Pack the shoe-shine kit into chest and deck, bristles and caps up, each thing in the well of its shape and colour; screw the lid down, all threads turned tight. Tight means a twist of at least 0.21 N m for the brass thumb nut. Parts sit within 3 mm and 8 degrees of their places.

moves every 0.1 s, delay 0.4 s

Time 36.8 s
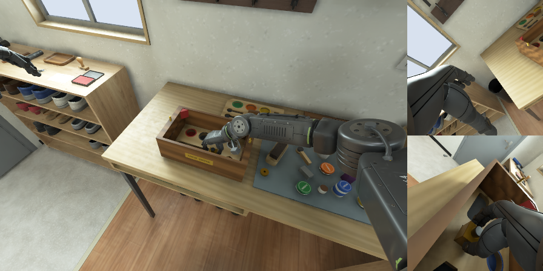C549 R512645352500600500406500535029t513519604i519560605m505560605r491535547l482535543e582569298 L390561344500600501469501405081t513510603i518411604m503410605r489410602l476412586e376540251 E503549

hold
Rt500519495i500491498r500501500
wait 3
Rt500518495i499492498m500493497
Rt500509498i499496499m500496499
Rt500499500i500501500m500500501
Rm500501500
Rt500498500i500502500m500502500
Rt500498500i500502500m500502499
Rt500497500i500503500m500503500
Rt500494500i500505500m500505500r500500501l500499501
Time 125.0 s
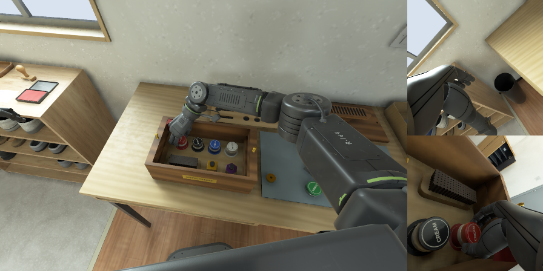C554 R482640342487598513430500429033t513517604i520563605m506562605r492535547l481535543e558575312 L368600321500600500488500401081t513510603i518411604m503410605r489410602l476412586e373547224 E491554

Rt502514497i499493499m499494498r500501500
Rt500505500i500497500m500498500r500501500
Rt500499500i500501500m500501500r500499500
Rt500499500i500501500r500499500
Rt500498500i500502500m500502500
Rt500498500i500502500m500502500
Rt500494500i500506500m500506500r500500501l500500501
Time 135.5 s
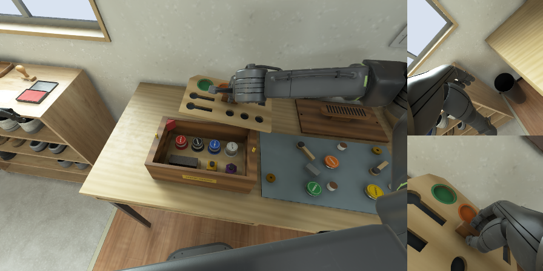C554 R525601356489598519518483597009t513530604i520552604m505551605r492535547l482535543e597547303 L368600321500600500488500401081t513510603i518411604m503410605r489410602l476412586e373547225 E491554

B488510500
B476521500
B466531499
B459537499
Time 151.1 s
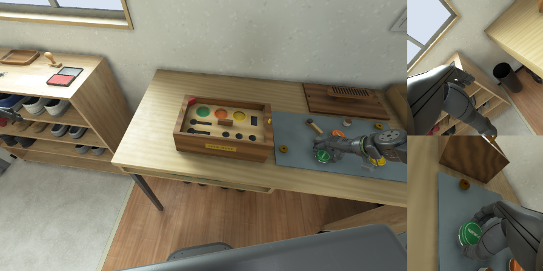C554 R613644328500600500434500575041t513514604i520567605m505568605r492535549l482534544e629553254 L368600321500600500488500401081t513510603i518411604m503410605r489410602l476412586e373547225 E491554

R443455521500493500500
R442455521500492500500
R442456520500492500500
R440459521500492501500
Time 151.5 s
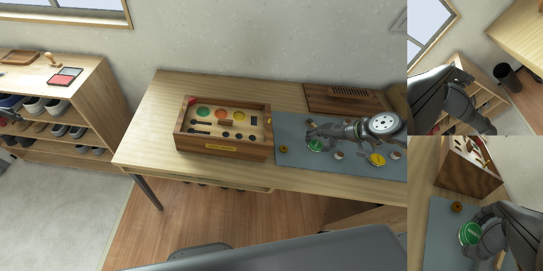C554 R599631334500600500429500571041t513514604i520567605m505568605r492535547l482535543e629552256 L368600321500600500488500401081t513510603i518411604m503410605r489410602l476412586e373547225 E491554

R439463522501492501500
R436474523500491501500
R433484524500491500500e475495552
R431494525500491500500e469498555
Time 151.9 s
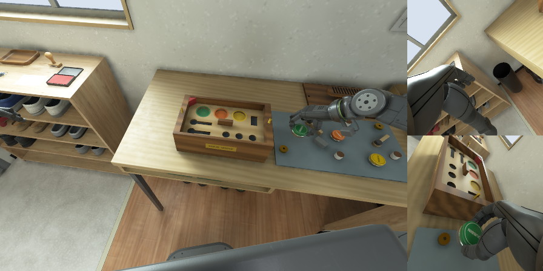C554 R583619340500600500424500565041t513514604i520567605m505568605r492535547l482535543e628551261 L368600321500600500488500401081t513510603i518411604m503410605r489410602l476412586e373547225 E491554

R430502525501491500500e463501556
R430507525501491501500e458502555
R430511524501491501500e454504553
R431513524501491501500e449505550
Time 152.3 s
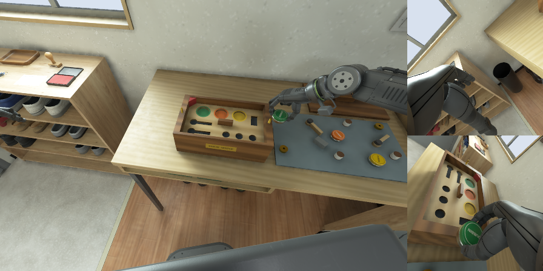C554 R564610347500600500419500558041t513514604i520567605m505568605r492535547l482535543e622548275 L368600321500600500488500401081t513510603i518411604m503410605r489410602l476412586e373547225 E491554

R431514524501491501500e445508547
R431515525501491500500e440512544
R432517525501491501500e439516538
R435521524501491500500e436520533
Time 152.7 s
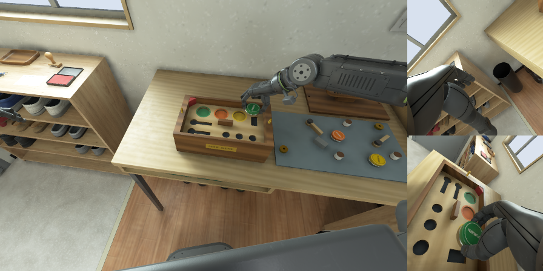C554 R543611355500600499414501550041t513514604i520567605m505568605r492535547l482535543e611548291 L368600321500600500488500401081t513510603i518411604m503410605r489410602l476412586e373547225 E491554

R441525521501492501500e439524526
R453526516501494500500
R467526511501496501500
R482519506
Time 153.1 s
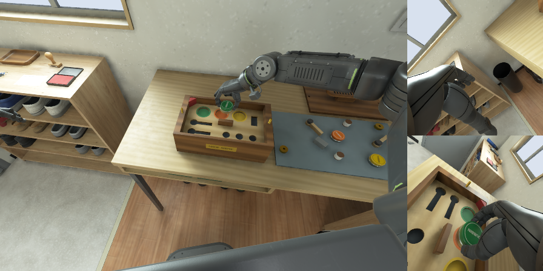C554 R519617364500600499408500540041t513514604i520567605m505568605r492535547l482535543e589552308 L368600321500600500488500401081t513510603i518411604m503410605r489410602l476412586e373547225 E491554

hold
hold
R501501500501500500500
hold
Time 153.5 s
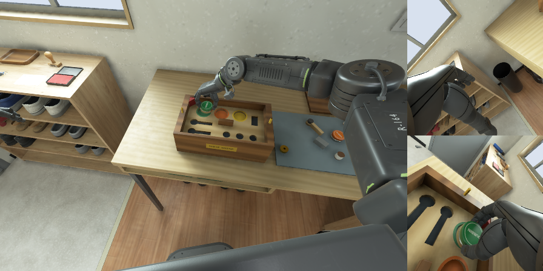C555 R505624370500600499406500534041t513514604i520567605m505568605r492535547l482535543e575559313 L368600321500600500488500401081t513510603i518411604m503410605r489410602l476412586e373547224 E491554

hold
hold
R503499500
R504499500
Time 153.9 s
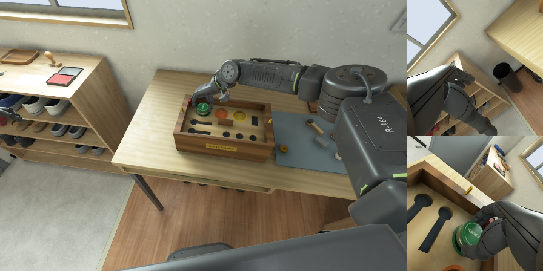C554 R503626370500600500406500534041t513514604i520567605m505568605r492535547l482535543e574560313 L368599321500600500488500401081t513510603i518411604m503410605r489410602l476412586e373547224 E491554

R504501500
R503503500
R502504499
R501505499
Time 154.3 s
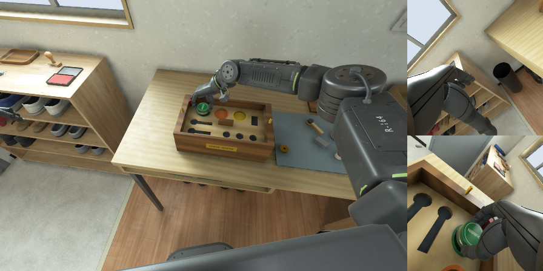C555 R503626371500600500406500534041t513514604i520567605m505568605r492535547l482535543e574560313 L368600321500600500488500401081t513510603i518411604m503410605r489410602l476412586e373547224 E491554

R501505499
R501505499
R501505499
R501505499
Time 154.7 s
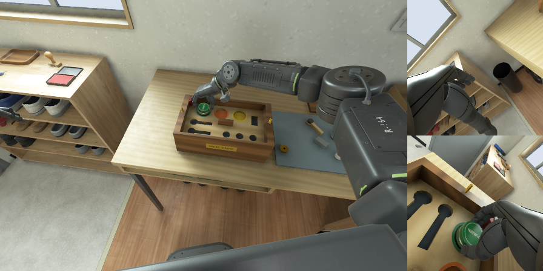C554 R504627371500600500406500534041t513514604i520567605m505568605r492535547l482535543e574561313 L368600321500600500488500401081t513510603i518411604m503410605r489410602l476412586e373547224 E491554

hold
hold
hold
hold
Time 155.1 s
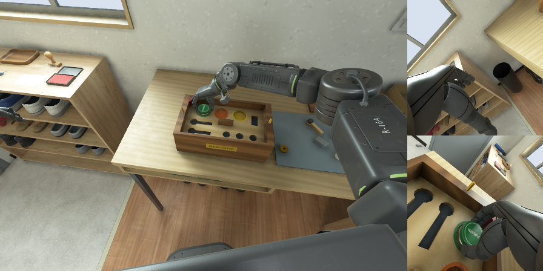C554 R504629371500600500406500533041t513514604i520567605m505568605r492535547l482535543e574561313 L368600321500600500488500401081t513510603i518411604m503410605r489410602l476412586e373547224 E491554

hold
R502500499
R503500499
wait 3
Rt500509499i500495500m500495499
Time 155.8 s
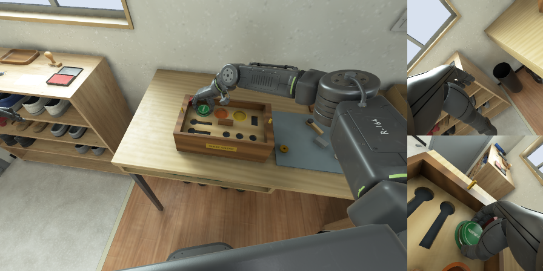C554 R504630371500600500406500534041t513514604i520567605m505568605r492535547l482535543e574562313 L368600321500600500488500401081t513510603i518411604m503410605r489410602l476412586e373547225 E491554

Rt500499500i500499500m500499500
Ri500501500m500501500
Rt500498500i500502500m500502500
Rt500498500i500502500m500502500
Rt500497500i500503500m500503500
Rt500492500i499506500m500506500r500500502l500500501
Rt500491500m500507500r500499503l501499504
Rt500492500i500503500m500507500r500498504
Rt500498500i501500500r500499505l500499502
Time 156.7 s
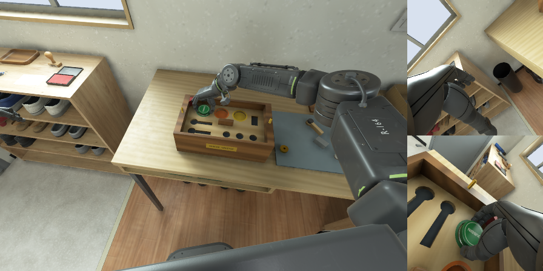C554 R504630371500600500406500534046t513511604i520570605m505570605r492535547l482535543e574562313 L368600321500600500488500401081t513510603i518411604m503410605r489410602l476412586e373547225 E491554

Rt500501500i500499500l500500501
Ri500499500r500500503l500500501
Rm500500501
Rr500500502l500500501
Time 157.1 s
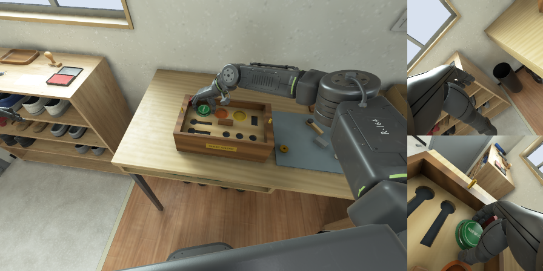C554 R504630371500600500406500534061t513503604i520575605m505577605r492534551l482534547e574562313 L368600321500600500488500401081t513510603i518411604m503410605r489410602l476412586e373547224 E491554

Rm500499501l500500501
Rl500500501
Rm500498500l500500501
Rl500500501
R501493499t500499500i500501500m501500500
R501480499
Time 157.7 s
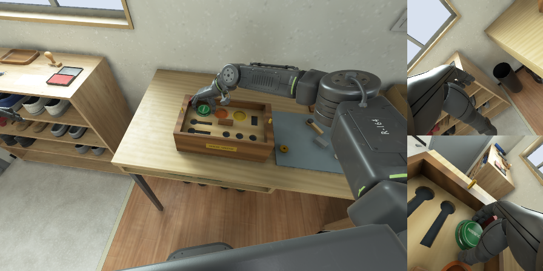C554 R504630371500600500406500534059t513504604i520574605m505578605r492534556l482533549e574562313 L368600321500600500488500401081t513510603i518411604m503410605r489410602l476412586e373547225 E491554

R509469497500501500500l501499501
R524466493500503500500i500501500m499498500e525476496
R541470489500505500500t500502500i500499500m499500500
R557477486500508500500t500507500i500497500m499498499r500500499
R567482484500509500500t500501500i500499500m500497500r499500500
R571485483499510500500r499500500e555486471
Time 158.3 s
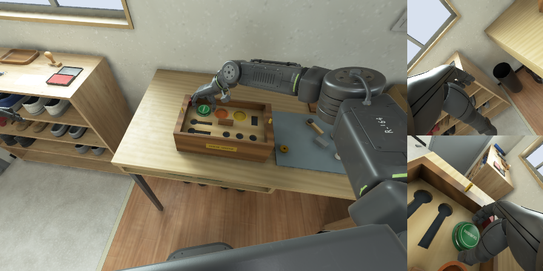C555 R505624371500600500406500534060t513503604i520575605m506578606r492534556l482533550e577558312 L368600321500600500488500401081t513510603i518411604m503410605r489410602l476412586e373547224 E491554

R573487483499510500500r500500501e553487467
R573487483499510500500r501500500
R573488483499510500500
R574489482499510500500
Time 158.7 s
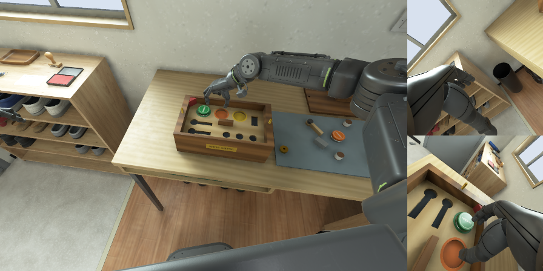C554 R521617367500600501409499541055t513507604i520573605m505575605r491534555l482532550e594552305 L368600321500600500488500401081t513510603i518411604m503410605r489410602l476412586e373547225 E491554

R574495482499511500500
R574502482500511500500
R573510483500511500500e530503460
R572516483500510499500
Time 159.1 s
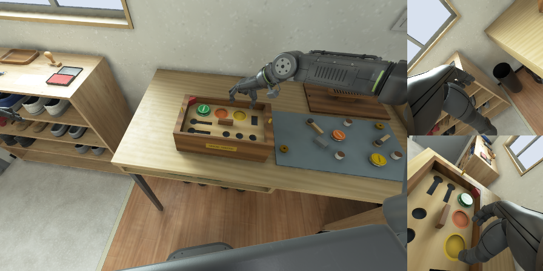C554 R540613363500600501413499550057t513505604i520574605m505574606r492534556l482532550e606549297 L368599321500600500488500401081t513510603i518411604m503410605r489410602l476412586e373547224 E491554

R570522484499510499500
R569526484499510499500
R568529484500509500500
R567531484500509500500
